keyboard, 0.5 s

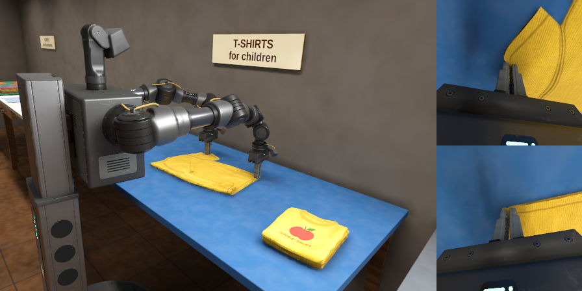R 203 529 1264, 1 100 1, -59 1 -81, 5. L -32 528 1555, 0 100 1, -59 1 -81, 4. Base. Camera 544, 1 30 95, 100 -5 0

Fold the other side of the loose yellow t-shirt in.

R> a4 r14 s6 i4 l3 z2 L> a12 r31 s17 i2 l1
